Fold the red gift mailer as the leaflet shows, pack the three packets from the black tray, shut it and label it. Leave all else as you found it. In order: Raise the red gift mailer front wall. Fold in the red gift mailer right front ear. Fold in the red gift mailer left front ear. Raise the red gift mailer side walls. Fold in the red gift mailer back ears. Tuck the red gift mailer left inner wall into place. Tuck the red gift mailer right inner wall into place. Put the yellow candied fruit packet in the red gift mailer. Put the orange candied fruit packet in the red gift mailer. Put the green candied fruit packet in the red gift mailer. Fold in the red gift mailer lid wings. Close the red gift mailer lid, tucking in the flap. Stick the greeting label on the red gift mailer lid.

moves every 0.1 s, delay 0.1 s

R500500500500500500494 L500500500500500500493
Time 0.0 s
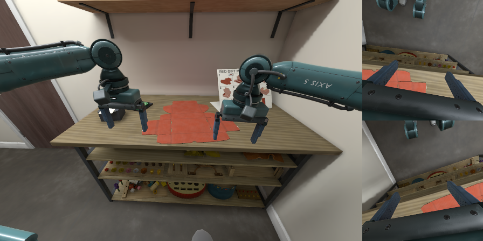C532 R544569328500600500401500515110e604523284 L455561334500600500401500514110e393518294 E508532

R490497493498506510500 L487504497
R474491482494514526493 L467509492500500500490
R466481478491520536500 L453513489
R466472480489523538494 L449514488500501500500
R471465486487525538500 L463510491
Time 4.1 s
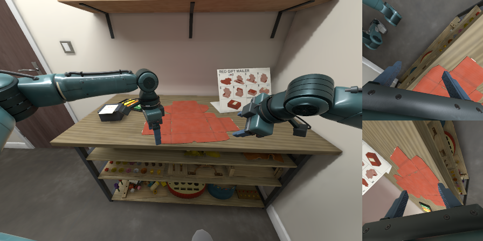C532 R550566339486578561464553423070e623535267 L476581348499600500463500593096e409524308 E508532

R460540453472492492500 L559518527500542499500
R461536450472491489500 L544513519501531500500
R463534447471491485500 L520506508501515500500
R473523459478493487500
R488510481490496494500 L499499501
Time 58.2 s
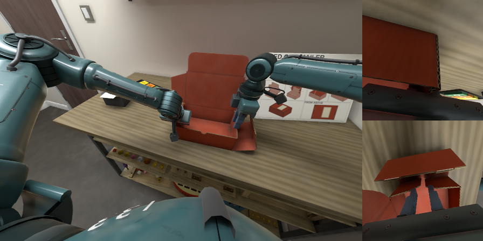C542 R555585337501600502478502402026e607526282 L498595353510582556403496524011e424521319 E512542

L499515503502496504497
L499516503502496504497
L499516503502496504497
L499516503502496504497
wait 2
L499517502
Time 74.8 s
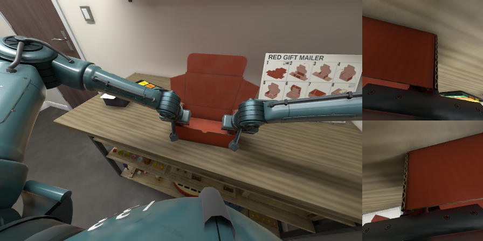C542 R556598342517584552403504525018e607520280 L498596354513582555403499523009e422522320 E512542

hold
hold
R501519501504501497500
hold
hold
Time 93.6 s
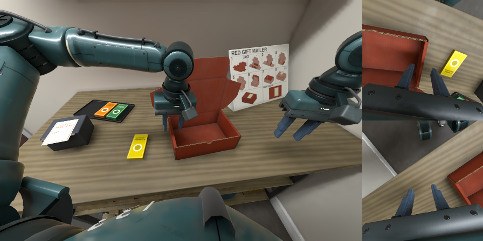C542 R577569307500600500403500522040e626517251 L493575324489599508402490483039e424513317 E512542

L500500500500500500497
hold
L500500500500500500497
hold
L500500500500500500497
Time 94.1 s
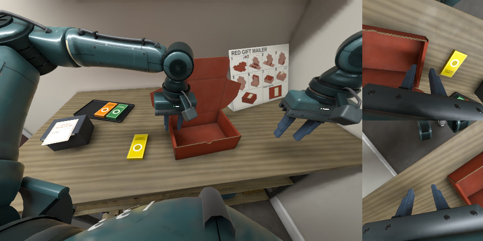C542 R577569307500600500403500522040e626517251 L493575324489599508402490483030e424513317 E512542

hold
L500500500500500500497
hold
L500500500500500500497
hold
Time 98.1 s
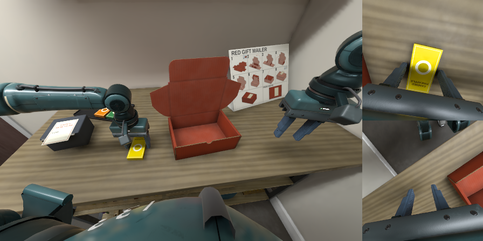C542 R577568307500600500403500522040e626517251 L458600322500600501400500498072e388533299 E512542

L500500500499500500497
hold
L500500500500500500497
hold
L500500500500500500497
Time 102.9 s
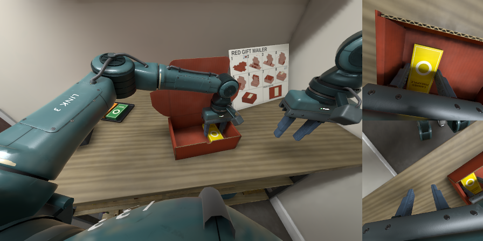C542 R577568307500600500403500522040e626517251 L534599338500600500402500479059e462530322 E512542

hold
hold
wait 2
L499476497
L497453495e493472496
L490442493501501500500
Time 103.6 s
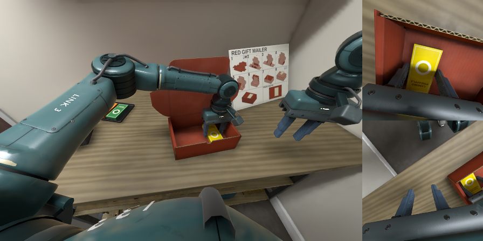C542 R577569307500600500403500522040e626517250 L534593337500600500402500478061e461525322 E512542

L480447492
L462464487500501500500
L445483482499501500500
L437495479499502500500e436492495
L436499479
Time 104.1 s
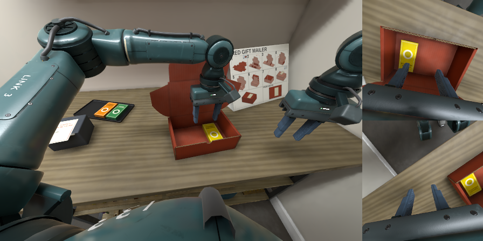C542 R577568307500600500403500522040e626517251 L515573330501600501402501480061e437515320 E512542

L435501479500502501500
L434501481500503501500
L434501486499505501500
L433501491499506501500e438511467
L432501499499508501500
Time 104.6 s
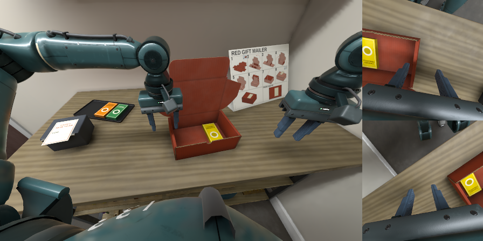C542 R577569307500600500403500522040e626517251 L483573321501600501401501485061e409517312 E512542

L433501507499510500500
L435502517500511500500
L438504526500510501500
L443505536500509501500
L448505544500508501503e490508487
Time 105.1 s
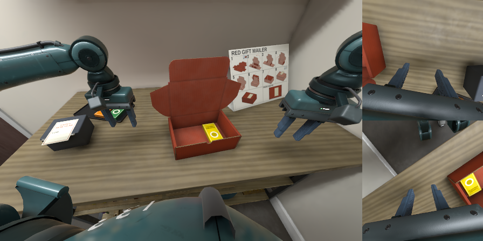C542 R577568307500600500403500522040e626517251 L449574327501600500400501502061e383528291 E512542

L451506549500508501500e498502497
L454507552500507501500
L455507553500506501500
L455508553501506501500
L455510553501506501500
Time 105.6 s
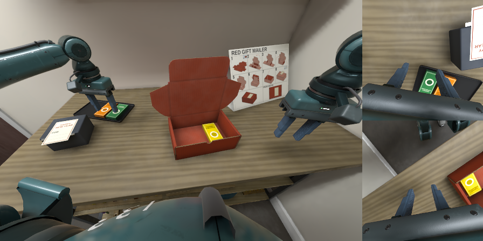C542 R577568307500600500403500522040e626517251 L423576352501600499401501516064e381530290 E512542

L455515552501506501500
L459524550e524501528
L464531544501502501500
L478522528
L491510511
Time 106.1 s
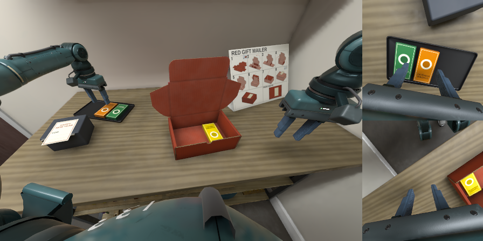C542 R577568307500600501403500522040e626517251 L401586378501600499403501524064e392532303 E512542

hold
hold
hold
hold
L495514502
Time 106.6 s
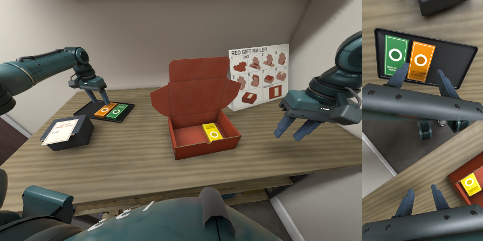C542 R577569307500600500403500522040e626517251 L399588380500600500403500524064e394533305 E512542

L491526503
L493524502
L497512501
L495504502
L491501503
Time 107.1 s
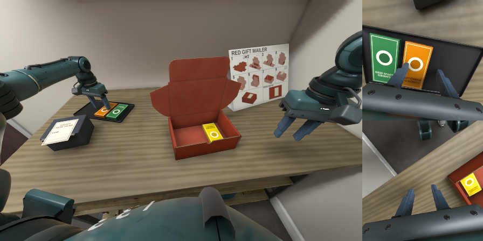C542 R577569307500600500403500522040e626517251 L396597381500600500403500524064e395536306 E512542

L493496501
L499492499
L509492498
L516496497
L512499497
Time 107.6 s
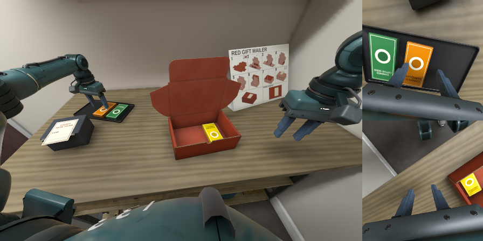C542 R577569307500600500403500522040e626517251 L396594381500600500403500524064e395536306 E512542

hold
hold
hold
L500507501
L500513501500501500500
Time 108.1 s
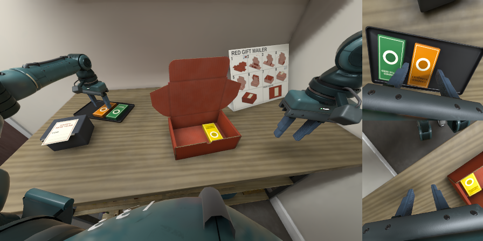C542 R577569307500600500403500522040e626517251 L398594381500600500403500524064e394535305 E512542

L500512501
L500507500
hold
hold
L500500500
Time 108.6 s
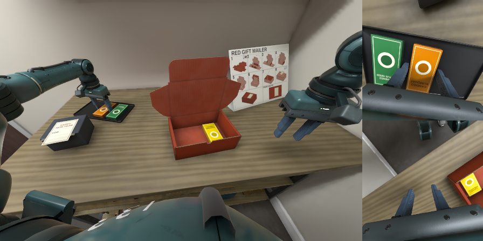C542 R577569307500600500403500522040e626517251 L398599381500600500403500525064e394537306 E512542

L500500500500500500497
L500500500500500500496
hold
L500500500500500500497
hold
L500500500500500500497
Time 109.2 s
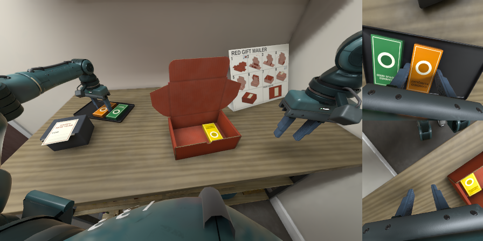C542 R577569307500600500403500522040e626517251 L398599381500600500403500525056e394537306 E512542

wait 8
L503475498e499486499
L509451494
L520447482500498500500
L529462469500496500500
L534477460500495500500
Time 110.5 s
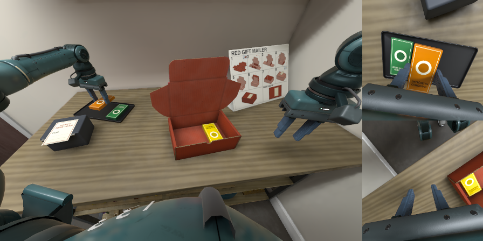C542 R577569307500600500403500522040e626517251 L404582376500600500403500523056e389530300 E512542

L538487454499495500500
L540493452499495500500
L540495452500494499500
L540496452499494499500e489499484
L540496452499494499500
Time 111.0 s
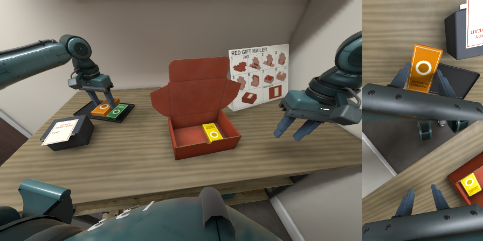C542 R577569307500600500403500522040e626517251 L422576354500600501401499514056e382531291 E512542

L541496453499494500500
L543496454499494500500
L547496459499493499500
L551497465499492499500e516486519
L556500472499492500500e527481529
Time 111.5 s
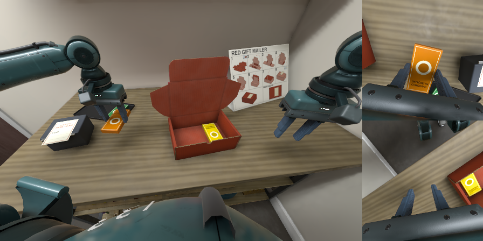C542 R577568307500600500403500522040e626517251 L445574330500600501400500503056e382529290 E512542

L559501480499491500500e536480535
L562502490499491499500e545481538
L563502497499492499500e552483537
L563503505499493499500e556487534
L562504511500495499500e558491529
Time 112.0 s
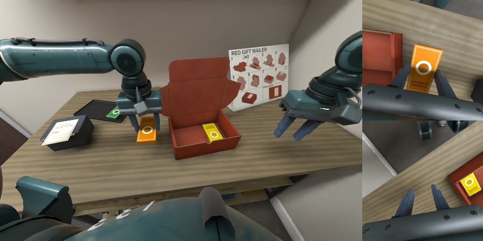C542 R577568307500600500403500522040e626517251 L476574321499600500401499487056e402518308 E512542

L561504516500496499500e559495524
L560505520500497499500e559499519
L560505523500498499500e559503515
L556505522500498499500e555505510
L536503514
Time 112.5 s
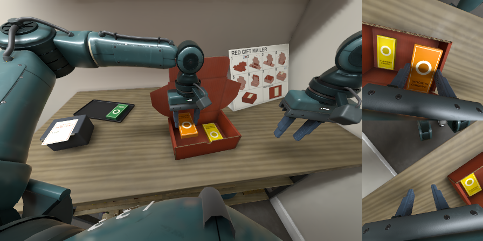C542 R577568307500600500403500522040e626517251 L507576330499600500402499480056e434516320 E512542

hold
L502500501
hold
hold
hold
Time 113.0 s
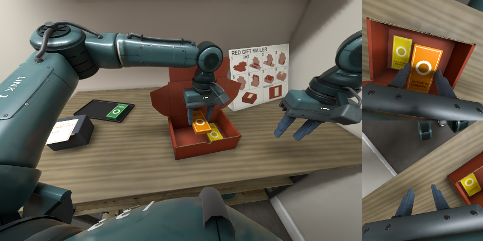C542 R577568307500600500403500522040e626517251 L516577334500600500402500479056e443517321 E512542

L500512500
L500526501
L500532501
L500531501
L500530500
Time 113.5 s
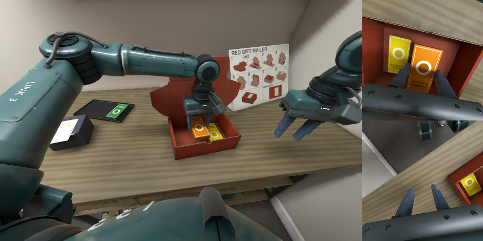C542 R577568307500600500403500522040e626517250 L517588334500600500402500479056e443523323 E512542

L501529501e504512503
L504519501e508508502
L508509502e510505501
L511503502e511502500
L511501502500500500505
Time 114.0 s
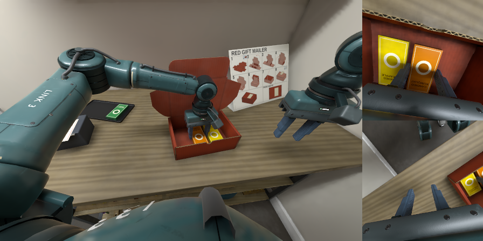C542 R577569307500600500403500522040e626517251 L519599335500600500402500479056e447528324 E512542

L507501501
hold
hold
hold
hold
L500477498
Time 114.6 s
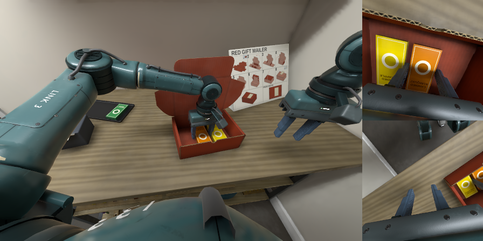C542 R577568307500600500403500522040e626517251 L521599335500600500402500479061e449528324 E512542

L499455495
L492444493e489472494
L480447492500501500500e478471492
L461463486e460479491
L445483480500502500500e444491490
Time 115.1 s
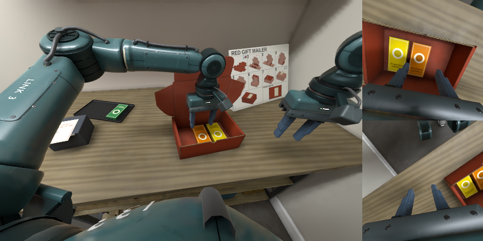C542 R576569307500600500403500522040e626517251 L517578332500600501402500479061e443517321 E512542

L436495478499503500500e437499486
L434499478499503501500e435502480
L433502482499504501500
L433501489500506501500
L432501498500508501500
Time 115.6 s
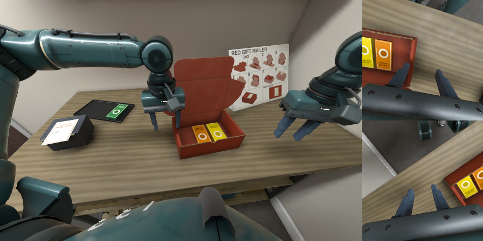C542 R577569307500600500403500522040e626517251 L485573322500600500401501485061e410516312 E512542

L432501506500510500500
L435503517499511500500
L439504529499512501503e469517468
L447506542500511501500e484510481
L455507552500510501500
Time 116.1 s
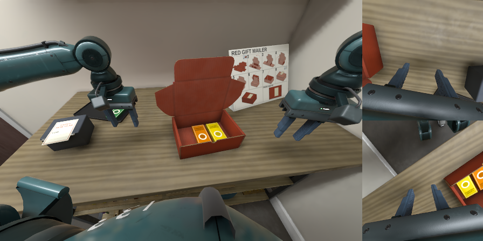C542 R577568307500600500403500522040e626517251 L450574328501600500400501503063e384527293 E512542

L461508558500509501500
L465509560501508501504
L466512561501508501500
L465517560501507501500
L465526555501504501500e520504524
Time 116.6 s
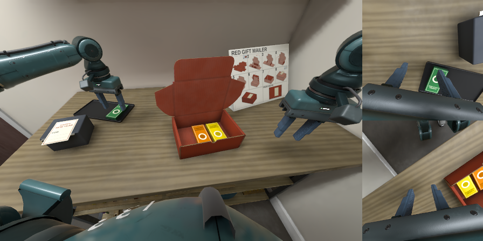C542 R577568307500600501403500522040e626517251 L427578360501600499402501521068e388530298 E512542

L467532548501502501500e520506522
L479523529
L492510511
hold
hold
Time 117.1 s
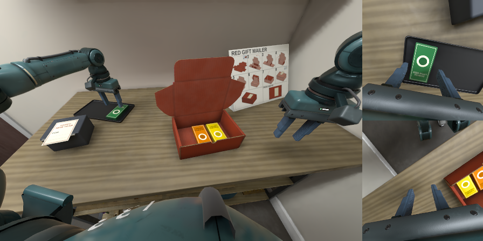C542 R577569307500600501403500522040e626517251 L416588376500600500403500523068e393532304 E512542

hold
hold
R474503509500495500497 L500511500
R448506518500490500500 L501521501
R436507523500488500500 L500524502
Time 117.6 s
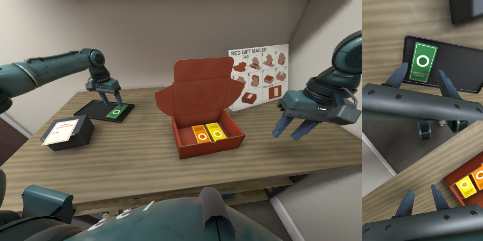C542 R572569309500600501402499520039e624516254 L416590376500600501403500523068e393533305 E512542

R436507522500488500497e458489549 L501519501
R437507521500488500500e453491546 L501512499
R437507522500489500500e450496543 L500507500500500500497
R437507522500489501500e448501539 L500503500500500500496
R437507522501488501497e447504534 L500501500
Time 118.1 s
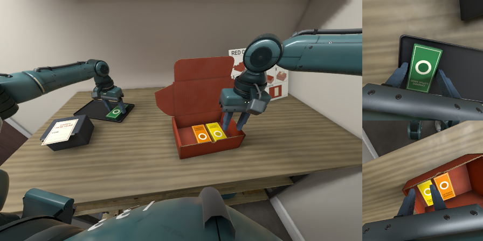C542 R539573321500600500400500498034e601511280 L417599376500600500403500523067e394536305 E512542

R437507522501488500500e443506530 L500500500500500500497
R441506521501489500500e443509525 L500500500
R463504513500493501500e464506513 L500501500500500500497
R487501505
L500499500500500500497
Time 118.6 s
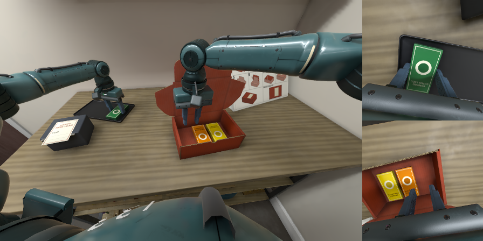C542 R509576331500600499402500479031e574515294 L417599376500600500403500523058e394536305 E512542

R501499501501500500500 L500499500
hold
hold
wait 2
R501500500
hold
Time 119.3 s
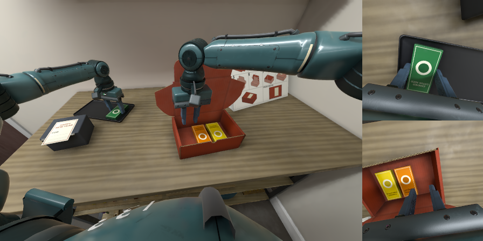C542 R509576331500600500402500478031e574514294 L417599376500600500403500523056e394536305 E512542

hold
hold
R499522501 L502481499
R499544502 L505463498e500484498
R499555502 L509457492
R498550501500500500511 L513462484500499500500
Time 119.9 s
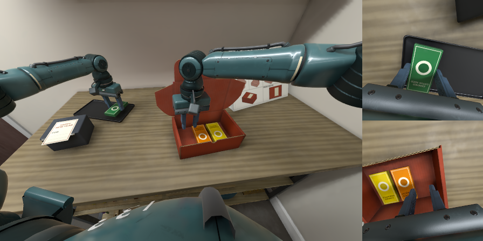C542 R509585332500600500402500479031e574519296 L418591376500600500403500523056e394533305 E512542

R499532500 L517472476500497500500
R502511501501500500521 L521481469499495500500
R504501501 L523488465499495500500
R504500501500500500516 L523492463500496500500
R504499501 L523495463500495500500
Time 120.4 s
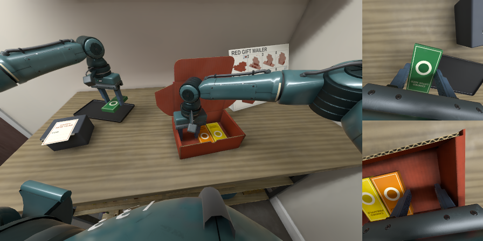C542 R509600332500600500402500478054e573527298 L427578362500600500402500518056e388529299 E512542

R503499501 L523495463499495500500
R502500500e501496499 L524495462499495499500e494497491
R501499500500500500497 L524496462500495499500e495496492
R500494499 L526497464500495500500
R499485499500500500497 L528497465499495500500
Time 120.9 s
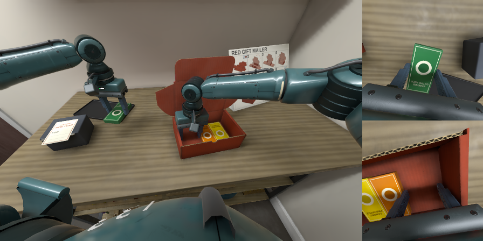C542 R511599333500600500402500478064e574525297 L440575342500600501400500509056e384528293 E512542

R500466498 L530497468499495499500
R503448497500500500497 L533497471499494499500
R514444496e514471488 L537498475499494500500
R528452496500500500497e524474484 L539499480500494500500
R544466496e536484481 L542500486500493500500
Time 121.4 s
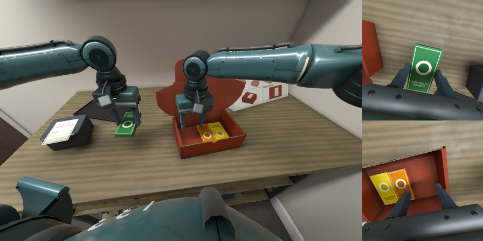C542 R513580331500600500402500478058e577516294 L457574326500600500400500498056e388525297 E512542

R555477496500500500497e544492477 L543501491499493500500
R561483496e546496474 L544501496499493499500
R562486496500500500497e543500473 L544501500500494499500
R562488497e540502472 L543502504500495500500
R562488497500500499497e536503471 L543503508500496500500
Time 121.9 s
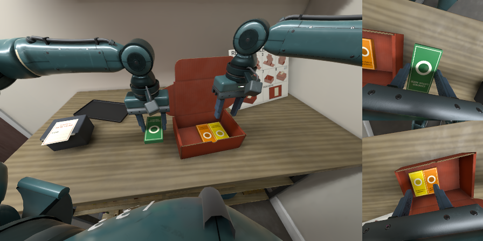C542 R542566329499600501402500479049e600511281 L480574322500600500401500486056e406518311 E512542

R562488497e532504471 L541504514500496499500
R558489497500500500497e527505473 L540504518500497499500
R536493498 L539504520500498500500
R512498499500500499497 L536504519501498500500
R500500500 L521502512
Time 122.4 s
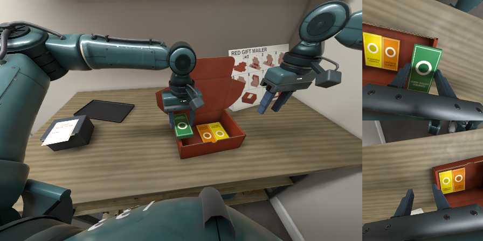C542 R571561327499600501402499479043e615514267 L503577329500600499402499479056e428517319 E512542

L507500505
hold
hold
hold
hold
L501519501e502506502
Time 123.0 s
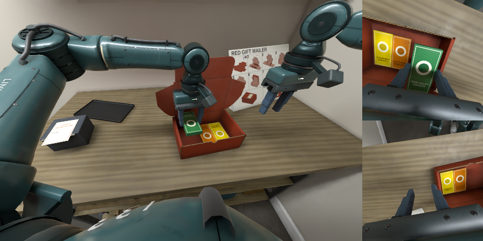C542 R571561327500600500402500479040e615514267 L508578332500600500402500478056e434518321 E512542

L502538502e505516505
L501547501e504521506
L500543501e503520505
L500529500e502514503
L500515500500500500505e500506501
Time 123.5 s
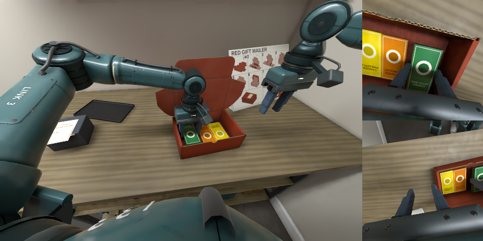C542 R571561327500600501402500479040e615514267 L509597333500600500402500479056e436527323 E512542

hold
hold
L500500500
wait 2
L501478498
L502455496
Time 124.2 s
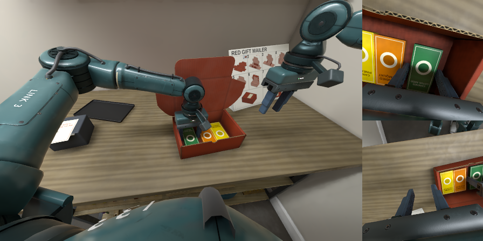C542 R571561327500600500402500479040e615514267 L509599333500600500402500479061e436527323 E512542

L502445494
L498449491500500500493e496474492
L486456486
L472465480500500500488
L462474478
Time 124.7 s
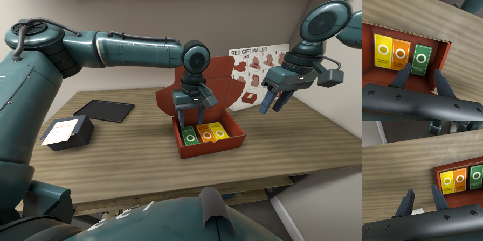C542 R571561327500600500402500479040e615514267 L505572327500600501402500478050e429514318 E512542

L461481479
L474489486
hold
hold
hold
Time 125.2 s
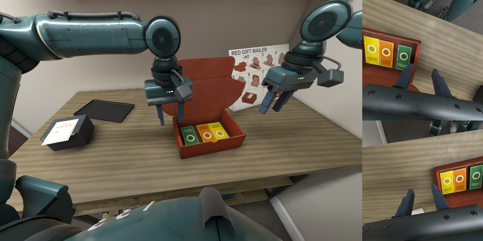C542 R571561327500600500402500479040e615514267 L493565320501600501402501478045e418512314 E512542

hold
hold
B500499501
B499495505
B497490511
B495485518
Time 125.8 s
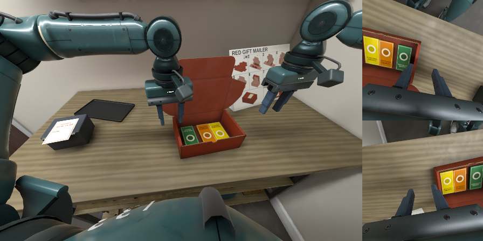C542 R571561327500600500402500479040e615514266 L493565320500600500402500478045e418512315 E512542

B494480523
B493475528
B492471532
B491468535
B491466538
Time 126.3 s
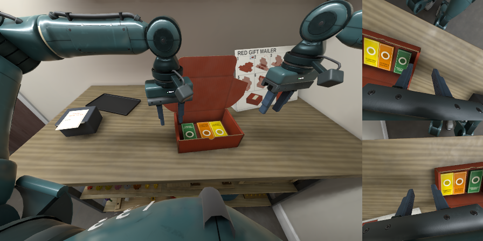C542 R571561327500600500402500479040e615514267 L493565320500600500402500478045e418512314 E512542

B490464541
B490463542
R500500500 B490463542
B491463541
B491464539
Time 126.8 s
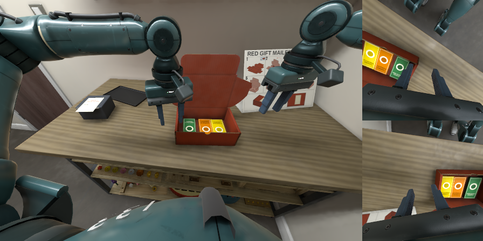C542 R571561327500600500402500479040e614514266 L493565320500600500402500478045e417512316 E512542

B491467537
B491470534
B492473531
B494477526
B495482520
